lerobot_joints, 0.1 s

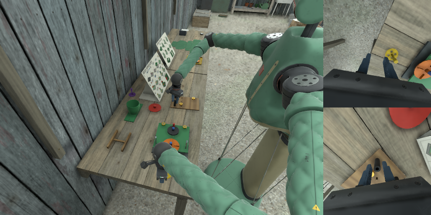R joints 71 50 -101 115 68 -73 3, 630 -206 58, 0 0 -100, 91 -41 0, 30. L joints 68 80 -93 119 74 -70 53, 571 479 121, 0 -1 -100, 19 -98 1, 36. Torso joints 810. Base. Camera 484 890 944, 17 -73 -66, -97 -24 2
{"right_j1.pos": 71.2, "right_j2.pos": 50.4, "right_j3.pos": -100.8, "right_j4.pos": 114.7, "right_j5.pos": 67.5, "right_j6.pos": -72.5, "right_j7.pos": 3.4, "right_grip.pos": 27, "left_j1.pos": 67.8, "left_j2.pos": 79.7, "left_j3.pos": -92.6, "left_j4.pos": 119.3, "left_j5.pos": 73.9, "left_j6.pos": -70.2, "left_j7.pos": 53.1, "left_grip.pos": 33, "t1.pos": 809.8, "forward.pos": 0.0, "left.pos": 0.0, "turn_left.pos": 0.0}

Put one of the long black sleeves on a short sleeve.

{"right_j1.pos": 70.9, "right_j2.pos": 50.4, "right_j3.pos": -100.9, "right_j4.pos": 114.5, "right_j5.pos": 67.1, "right_j6.pos": -72.2, "right_j7.pos": 3.4, "right_grip.pos": 27, "left_j1.pos": 67.8, "left_j2.pos": 79.8, "left_j3.pos": -92.6, "left_j4.pos": 119.3, "left_j5.pos": 73.9, "left_j6.pos": -70.2, "left_j7.pos": 53.2, "left_grip.pos": 33, "t1.pos": 809.9, "forward.pos": 0.0, "left.pos": 0.0, "turn_left.pos": 0.0}
